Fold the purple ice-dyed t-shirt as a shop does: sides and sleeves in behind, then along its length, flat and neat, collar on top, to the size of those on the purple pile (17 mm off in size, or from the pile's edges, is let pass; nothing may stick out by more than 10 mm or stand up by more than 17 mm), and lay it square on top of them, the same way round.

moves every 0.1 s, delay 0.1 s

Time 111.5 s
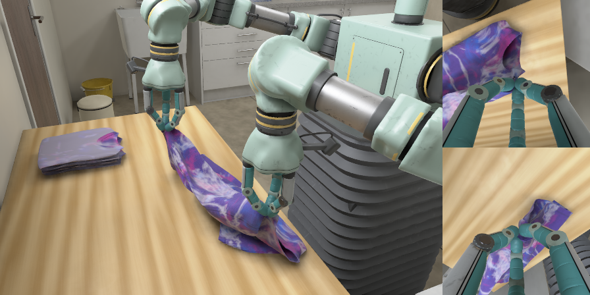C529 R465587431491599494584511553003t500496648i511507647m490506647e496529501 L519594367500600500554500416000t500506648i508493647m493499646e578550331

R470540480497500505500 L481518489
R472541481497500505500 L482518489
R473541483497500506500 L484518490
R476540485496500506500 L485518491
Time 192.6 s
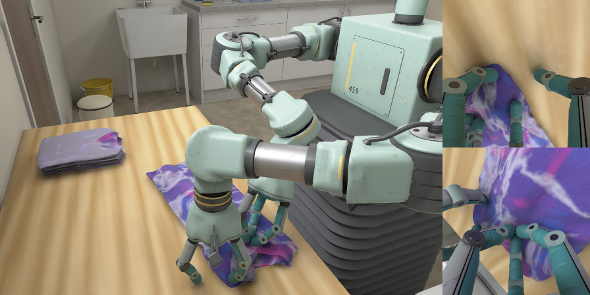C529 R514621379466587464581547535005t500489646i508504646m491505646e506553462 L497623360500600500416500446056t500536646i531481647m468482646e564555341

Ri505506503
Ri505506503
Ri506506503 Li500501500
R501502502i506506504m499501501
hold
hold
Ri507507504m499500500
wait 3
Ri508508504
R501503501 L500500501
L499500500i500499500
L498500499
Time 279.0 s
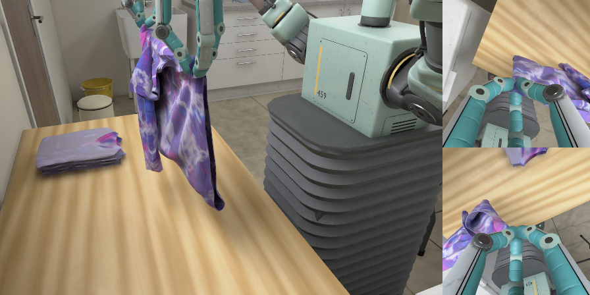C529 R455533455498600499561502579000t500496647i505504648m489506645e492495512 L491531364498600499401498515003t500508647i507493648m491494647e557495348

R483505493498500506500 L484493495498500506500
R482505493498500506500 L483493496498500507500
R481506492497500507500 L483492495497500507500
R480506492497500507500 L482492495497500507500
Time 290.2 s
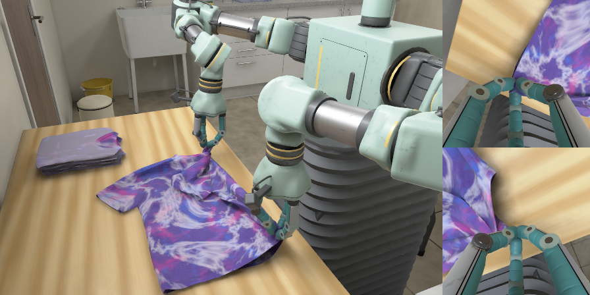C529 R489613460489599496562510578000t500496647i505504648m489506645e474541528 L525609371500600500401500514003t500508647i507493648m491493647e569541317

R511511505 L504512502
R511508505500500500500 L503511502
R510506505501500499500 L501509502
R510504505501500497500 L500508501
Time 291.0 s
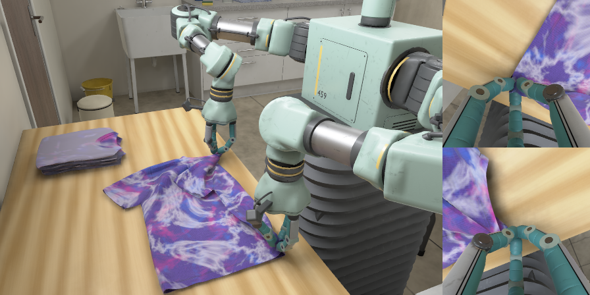C529 R496619463490599497562508578000t500496647i505504648m489506645e473545527 L526617371500600500401500515003t500508647i507493648m491493647e568546317

hold
hold
hold
hold
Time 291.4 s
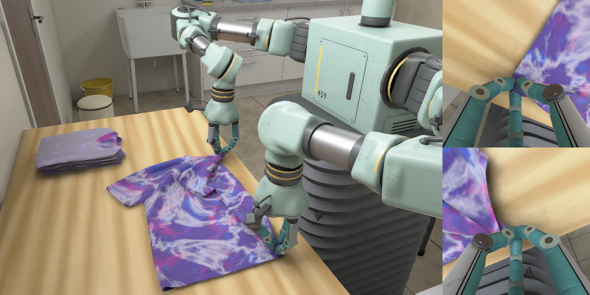C529 R497620464493600498562506578000t500496647i505504648m489506645e473546527 L526618371500600500401500515003t500508647i507493648m491493647e568547317

R498497500500500499500t500519487i475484479m521488485 L500498501t500481487i476516480m524516481
R494495500500499498500t500502495i492494491m508496494 L499497501t500496495i492507491m509507492
R491493499500499497500t500483499i512506498m492505500 L498496501t500514499i510496498m491496498
R490493499500500497500t500477501i519510499m486509502 L497496501t500520500i517492499m484492500
R492494499501500498500t500476501i521512501m484511503 L497496500t500521501i519490501m482490501
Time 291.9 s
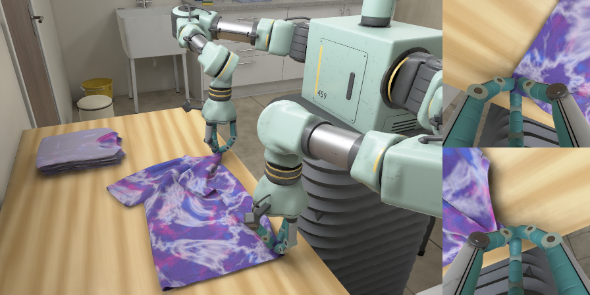C529 R496619464495600498562505579003t500492645i506504646m489505644e474545529 L525617371500600500401500515006t500511646i509494645m490494646e568547317

R493496499501500498500t500488500i513507501m490506502 L496497499t500512500i513493501m488493501
R494497500501500498500t500496500 L496497499t500503500i505497500m496498500
R495497500501500497500 L496497499
R496497500t500501500m501500500 L495497499i499500500
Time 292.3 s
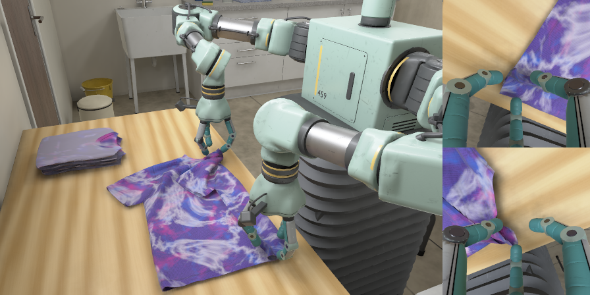C529 R493617463498600499562502579042t500471646i525514646m475515647e474545530 L524617371500600500401500514044t500530646i526485646m474485646e567546317

R497497500 L494497499
R498497501 L493497499
R499496501 L493496499
R500494501 L493495498
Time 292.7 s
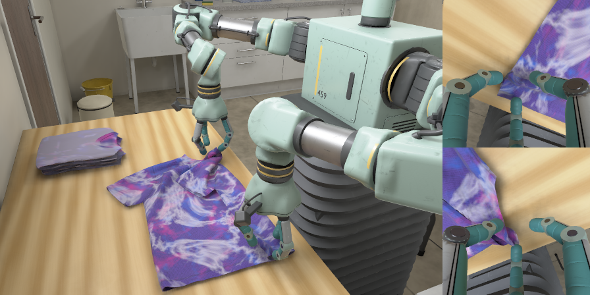C529 R491617463500600500562500579042t500471646i525514646m475515647e474544530 L521616370500600500401500515042t500529646i525485646m475486646e566546318

R500491500 L492494498
R499486500 L491491497
R497482498 L490488497
R494477495 L489483498
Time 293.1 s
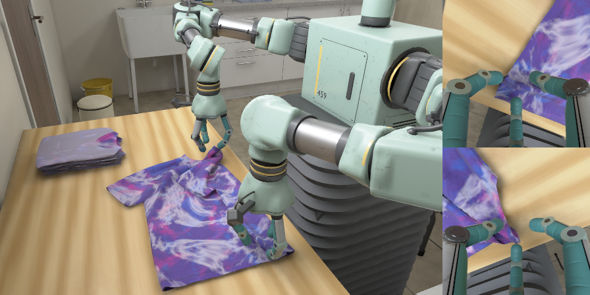C529 R491614463500600500562500579042t500471646i525514646m476515647e475542530 L518615369500600500401500514042t500529646i525485646m475486646e565545318

R491473490 L488479499
R485471483 L487475499
R480470477 L486472498
R475471470 L486471499
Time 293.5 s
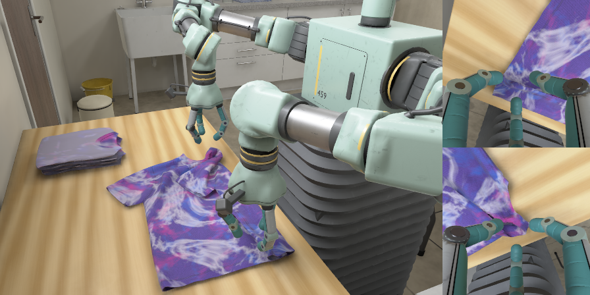C529 R488606460500600500562500579041t500471646i525514646m476515647e475537529 L514608369500600500401500515042t500529646i525485646m475486646e563541319

R472474467 L485471499
R473478467 L486474500
R475483471 L488477500
R481488478 L491482501
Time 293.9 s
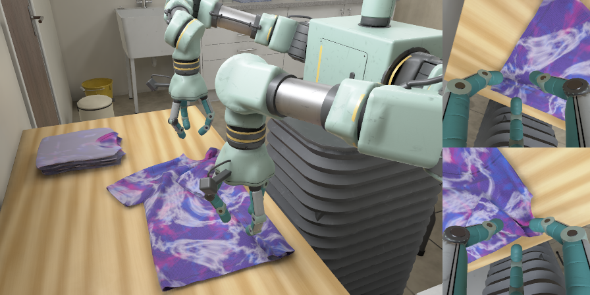C529 R478597449500600500562500579041t500471646i525514646m476515647e474531519 L508598368500600500401500514042t500529646i525485646m475486646e561535322

R486492485 L494487501
R493495492 L497492501
hold
hold
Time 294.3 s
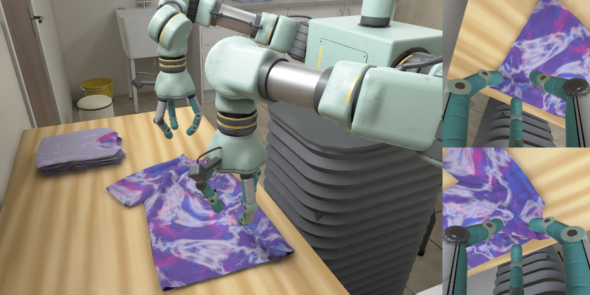C529 R472594442500600500562500579041t500471646i525514646m476515647e474529513 L506594368500600500401500515042t500529646i525485646m475486646e560532323

hold
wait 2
R500499502
hold
hold
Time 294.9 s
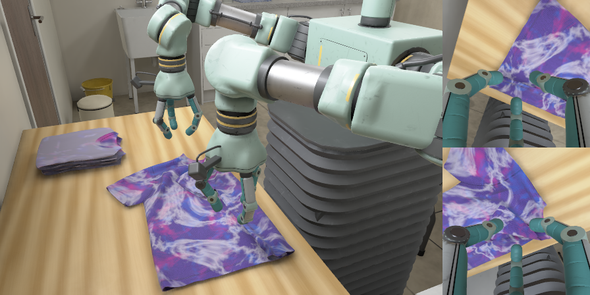C529 R472593442500600500562500579041t500471646i525514646m476515647e474529512 L506593368500600500401500515042t500529646i525485646m475486646e560532323

hold
hold
R505502504500502500500 L508501505
R509506508500504500500e500502505 L516505510
R513512511500505500500 L522511513500500501500
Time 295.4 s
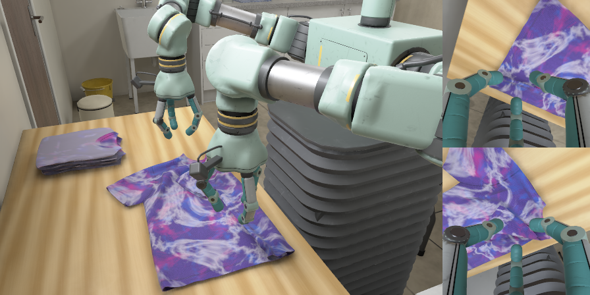C529 R473594443500600500563500578041t500471646i525514646m476515647e474529513 L507594369500600500401500515042t500529646i525485646m475486646e560532323

R513517512500505500500 L522516514
R513523512500505500500 L521522513
R511528511500504500500 L520527513
R511531510500504500500 L518530511
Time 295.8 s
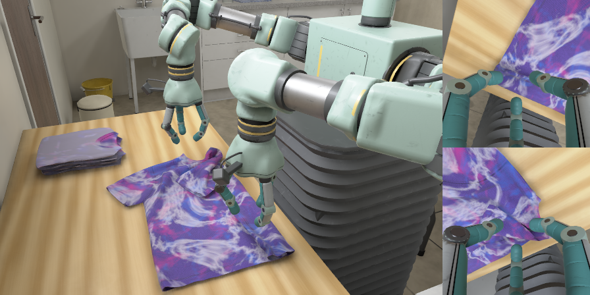C529 R477601447500600500567500574041t500471646i525514646m476515647e473532516 L514600373499600500401499515042t500529646i525485646m475486646e561536321

R510533509500504500500 L517531510
R509532508500504500500 L515531509
R508531507500503500500 L514530509
R507528506500502500500 L512527507
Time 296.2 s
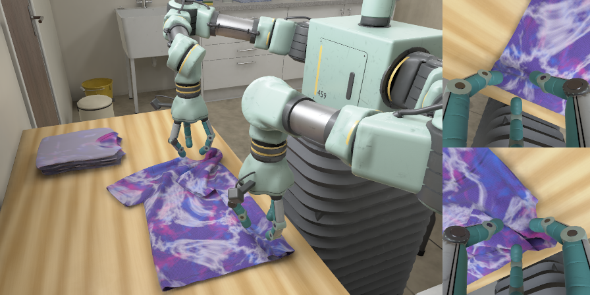C529 R480612450500600500571500571041t500471646i525514646m476515647e472540518 L520612377499600500401499514042t500529646i525485646m475486646e561543320

R505524505500502500500 L510522506
R504517504 L507516504
R503511503 L505510503
L503505502
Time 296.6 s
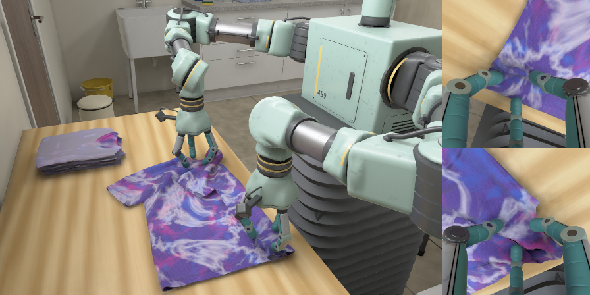C529 R481621451500600500572500569041t500471646i525514646m476515647e471546519 L523619379499600500401499515042t500529646i525485646m475486646e560549320

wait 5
R501499500
R501500500 L500500500
hold
R501501501
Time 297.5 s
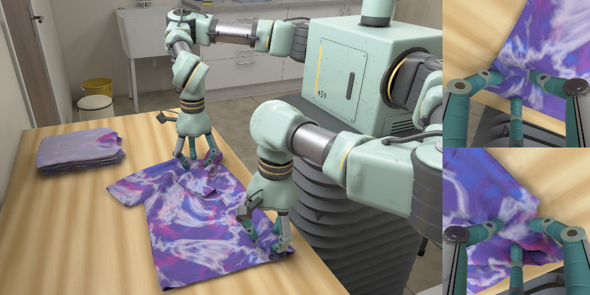C529 R482622451500600500572500569041t500471646i525514646m476515647e471547519 L523621379499600500401499515042t500529646i525485646m475486646e560550320

L501500501
L501500501
R501500500 L501501501
R501500501m499500500
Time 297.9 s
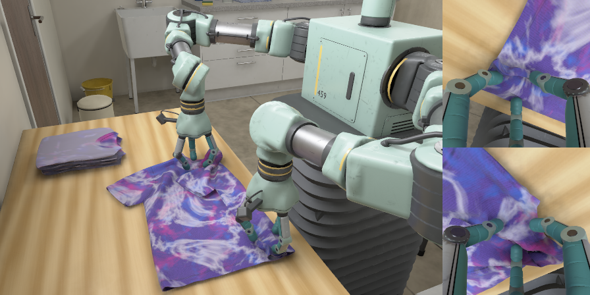C529 R482622451500600500572500569041t500471646i525514646m476515647e471547519 L523621379499600500401499515042t500529646i525485646m475486646e560550320

R499500502500499501500
R496500504500498501500 L501500500
R494500505500496500500
R493500505500496500500 L501500501
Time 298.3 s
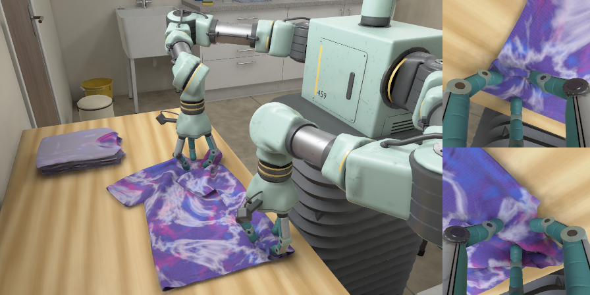C529 R481623452500600500571500570042t500471646i525514646m475514646e471547519 L523622379499600500401499515042t500529646i525485646m475486646e560550320

R493500505500496500500 L501500501
R494500505500496500500
R494500506500496500500m501500500 L501500501
R494500506500496500500 L501500501
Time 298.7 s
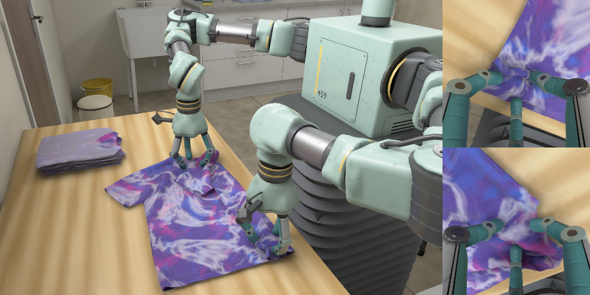C529 R479623453500600500568500573042t500471646i525514646m474514647e472547521 L523622379499600500401499515042t500529646i525485646m475486646e560551320

R493500506500496501500m502500500 L501501501
R493500505500496501500
R493500505500496501500m503500500 L500500500i500501501
R494500505500496500500 L500499500
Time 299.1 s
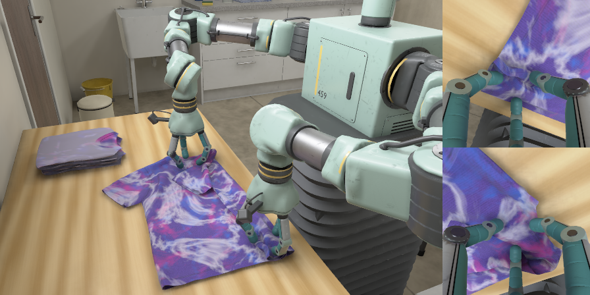C529 R476623455500600500564500577042t500471646i525514646m474514647e472547523 L523622379499600500401499515041t500529646i525486646m475486646e560551320

R494500505500496500500
R493500505500496500500 Li501500501
R493499505500496501500m503500500 L501500501
R494500505500497501500
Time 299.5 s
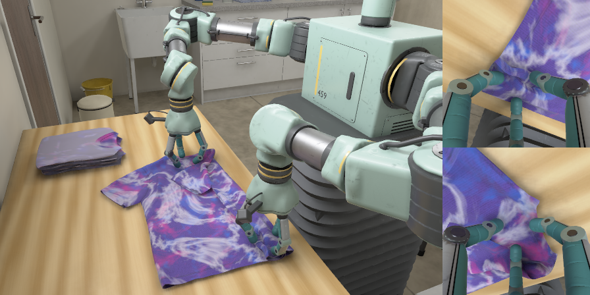C529 R474623456500600500560500580042t500471646i525514646m475514647e473546525 L523622379500600500401500515041t500529646i524486647m475486646e560551320

R496500504m503501500
R498500503500499500500 Li502499500
hold
Li503498500
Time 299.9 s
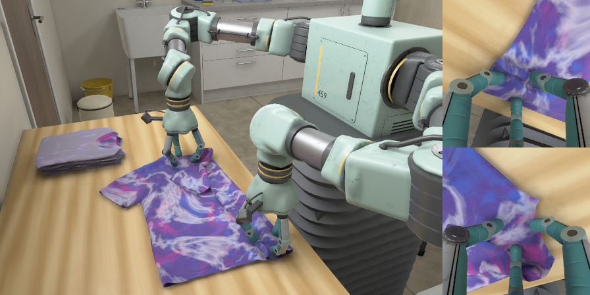C529 R472623457500600499558500581042t500471646i525514646m475514647e473546526 L523622379499600500401499515040t500529646i524487647m475486646e560551320

Li503498501
hold
Li503498501
R501498501t500504500i497498500m506499499
R501494501i496498500m506498499 Li503497501
R501488500501500501500t500504500m505498500 Li503497502
R501482497501501501500t500501500i499500500m500499500 L501499500
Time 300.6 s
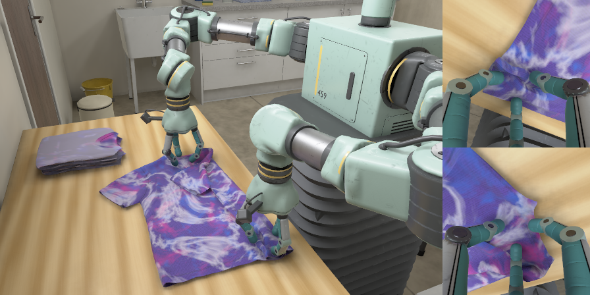C529 R472622458500600500558500581036t500474646i523513646m478513646e473546526 L523622379499600500401499515041t500529646i524486646m475486646e560551320

R502478491t500508497i490494496m510494496
R505479482500502500500t500516493i480489490m519489489
R507483471500503500500t500501500i498499500m502499500
R510490461500503500500t500495503i506503504m493504504 Li503498501
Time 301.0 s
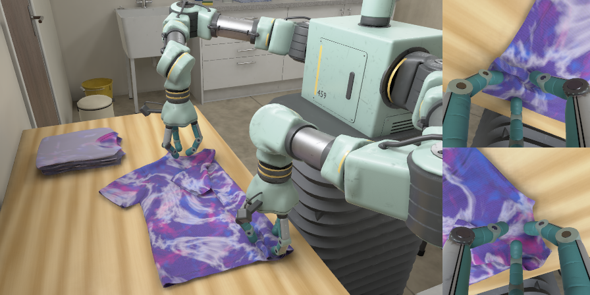C529 R472616455499600500559500581016t500483644i514508643m487507643e473542524 L523622379499600500401499515041t500529646i525486647m475486646e560551320

R512495456500503500500
R513502458t500496502
R512507463500501500500
R509512473
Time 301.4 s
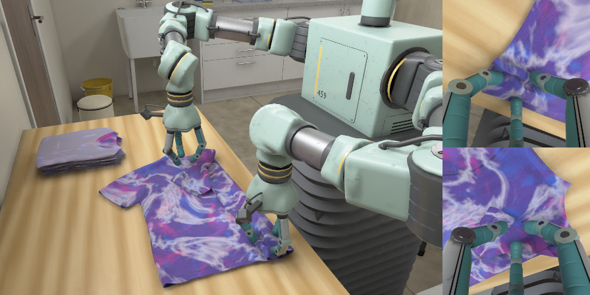C529 R476614441500600501562500579028t500478646i519511647m481511647e471541510 L523622379500600500401500515041t500529646i525486647m475486646e560551320

R506514481
R504516491
R502515496
hold
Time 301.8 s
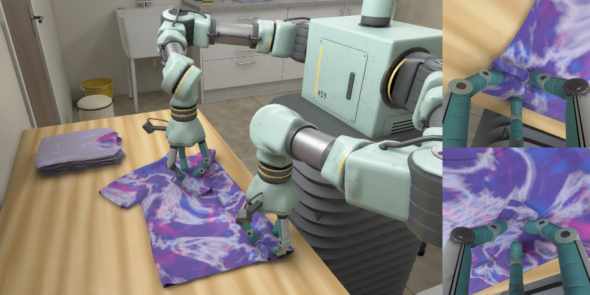C529 R478619433500600501562500579029t500477647i519511647m481511647e470545501 L523622379499600500401499515041t500529646i525486647m475486646e560551320

R501504500
hold
R501499501
hold
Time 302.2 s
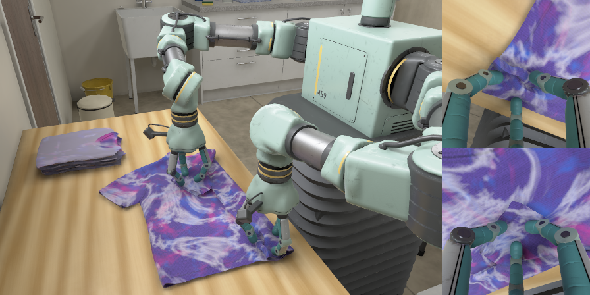C529 R478622433500600501562500579029t500477647i519511647m481511647e470547500 L523622379499600500401499515042t500529646i525486647m475486646e560551320

hold
R501500501
R501501501
R501502501
hold
R501502501 Li503498500
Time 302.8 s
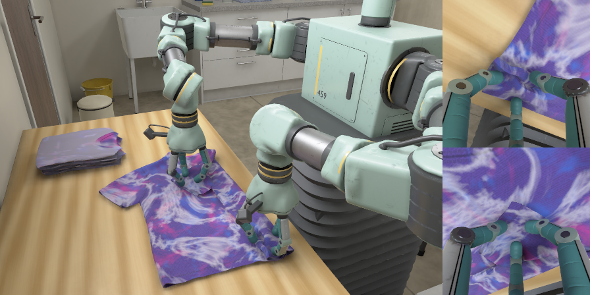C529 R478622433499600501562500579029t500477647i520511647m481511647e470547500 L523622379499600500401499515042t500529646i525486647m475486646e560551320

Ri500501500
Rm499500500
Li503498501
Li501499501m501500500
Ri501501500 Lt500496499i496503499m505503499
Rm499501500 Lt500493498i491505497m509505497
Lt500492498i490506497m509505497
Lt500495499i494503498m505503498
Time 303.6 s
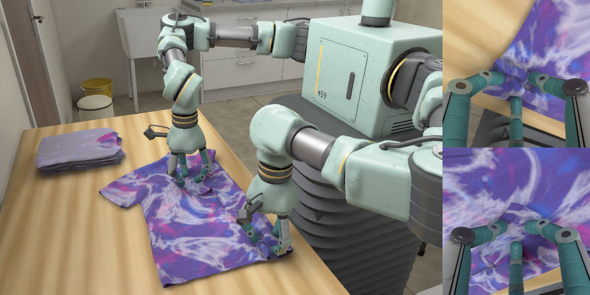C529 R478622433499600500562500579029t500477647i520511646m481511646e470547500 L523622379499600500401500514034t500526646i522487645m479488645e560551320

Rm498500501 Lt500499500i499501500m501501500
Lt500500501i501499501m499499501
Rt500505500i496498500m503498501 Lt500502501i503498502m498498502
Lm498498502
R501501501t500505500m504498500
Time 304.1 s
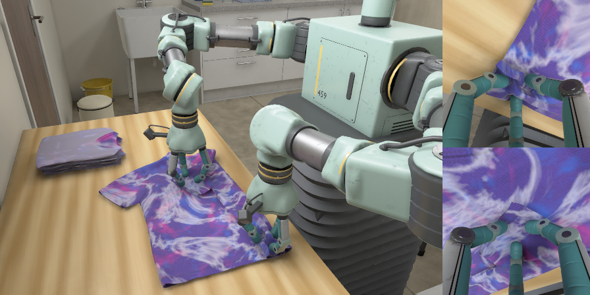C529 R478622433499600500562500579028t500478647i519511646m481511646e470547500 L523622379499600500401499515026t500522645i518490644m482490645e560551320

Rt500505500i496498500m505497500
Rt500505500i496498500m505497500 Lt500500501i502499501m499500500
Rt500505500i496498500m505497500
Rt500505500i496497500m505497500
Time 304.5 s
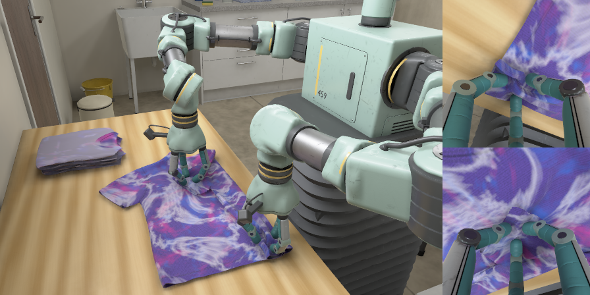C529 R478622433499600500562500579018t500484647i515509647m485509647e470547500 L523622379499600500401499515029t500523646i519489645m481489646e560551320

Rt500505500i496497500m505497500
Rt500506500i495497500m505497500
R500501501t500506499i495497499m506496499
Rt500507499i494497499m506496499
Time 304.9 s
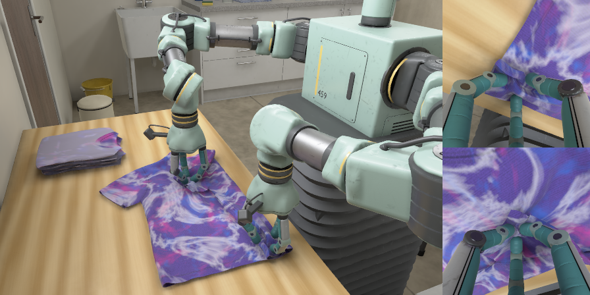C529 R478622433499600500562500579009t500489647i512507647m489507648e470547500 L523622379499600500401499515029t500523647i519489646m481489646e560551320

Rt500507499i494497499m502499499
R501501501t500502499i494496499
Rt500506497i494496497m508495496
R501501502t500514492i484490489m519489489
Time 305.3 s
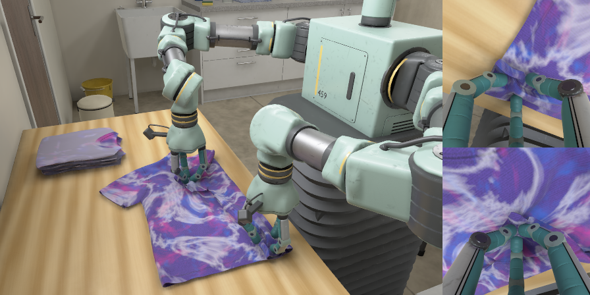C529 R478622432499600500562500579004t500492648i509506648m491506648e470547500 L523622379499600500401499515029t500523647i519489646m480489646e560551320

Rt500522487i475485481m527484481
Rt500524484i473483477m529483477
Rt500524485i473483478
R501501501
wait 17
R501498501
R501496502500500499500
R502492503
R502489503
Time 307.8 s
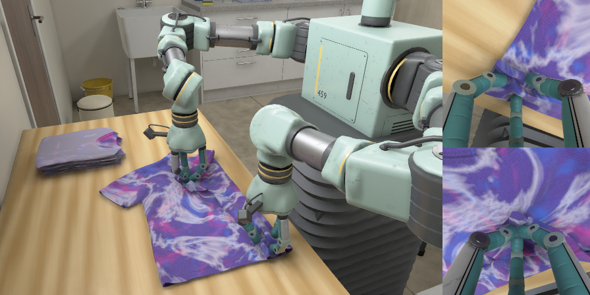C529 R478622433500600501562500579002t500493647i508506647m492506647e470547500 L523622379499600500401499515029t500523647i519489646m480489646e560551320

R504485503
R506483504
R508482505
R508484505
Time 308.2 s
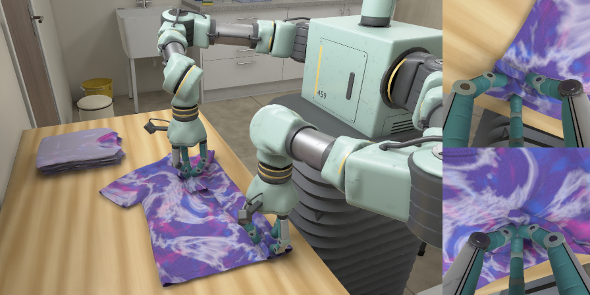C529 R479618433500600500562499579002t500493647i508506647m492506647e470544502 L523622379499600500401499515029t500523647i519489646m480489646e560551320

R505489504
hold
hold
hold
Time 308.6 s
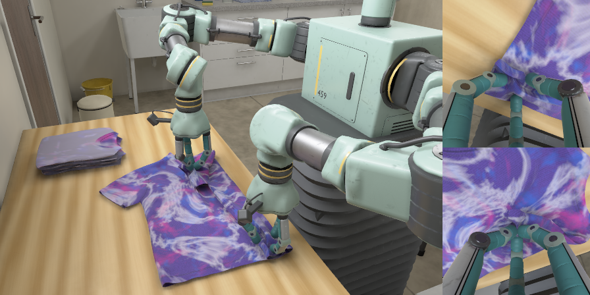C529 R481614435500600500562500579002t500493647i508506647m492506647e470542503 L523622379499600500401499515029t500523647i519489646m480489646e560551320

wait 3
R505493502
R508488504499500501500
R512482507
R514480509
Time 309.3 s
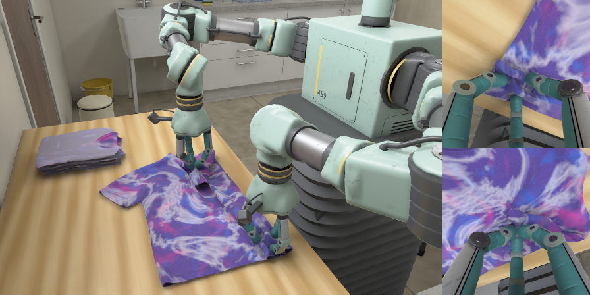C529 R482612435500600500562500579002t500493647i508506647m492506647e471541503 L523622379499600500401499515029t500523647i519489646m480489646e560551320

R517479510
R519479511
R521480513
R523482514
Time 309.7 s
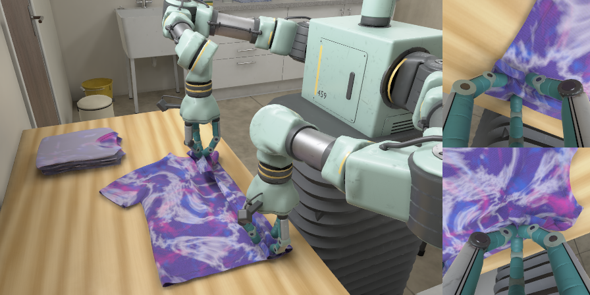C529 R487605438499600500562501579002t500493647i508506647m492506647e471536506 L523622379499600500401499515029t500523647i519489646m480489646e560551320

R524485514
R524488514
R523491513
R521493512
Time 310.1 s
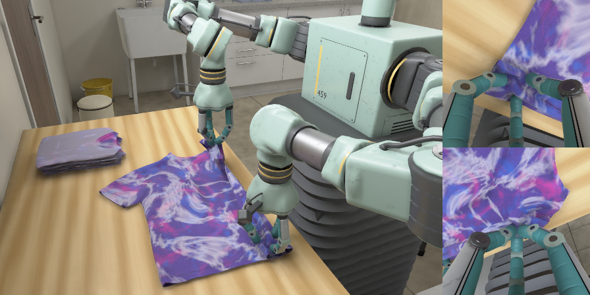C529 R495600443499600500562501579002t500493647i508506647m492506647e472533509 L523622379499600500401499515029t500523647i519489646m480489646e560551320

R519495510
R516496509
R511498506
hold
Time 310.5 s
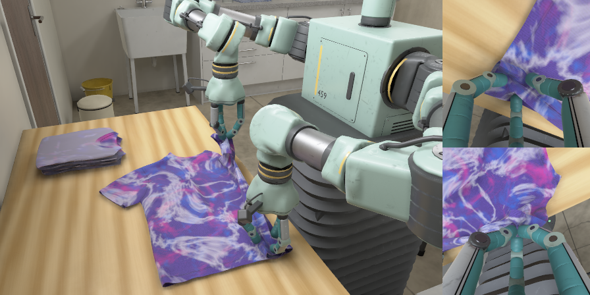C529 R502598447499600500562501578002t500493647i508506647m492506647e473532510 L523622379499600500401499515029t500523647i519489646m480489646e560551320

hold
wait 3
R501499500
hold
hold
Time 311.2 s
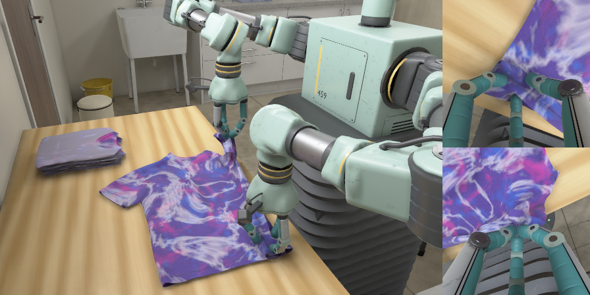C529 R503598447500600500562500579002t500493647i508506647m492506647e473532510 L523622379499600500401499515029t500523647i519489646m480489646e560551320

hold
R496500499
R491502497500501499500
R486504495
R483506495
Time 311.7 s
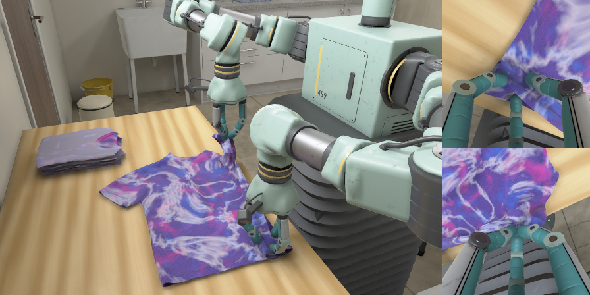C529 R502599446500600500562500578002t500493647i508506647m492506647e473533510 L523622379499600500401499515029t500523647i519489646m480489646e560551320

R481508494
R480510493
R480513492
R481516492
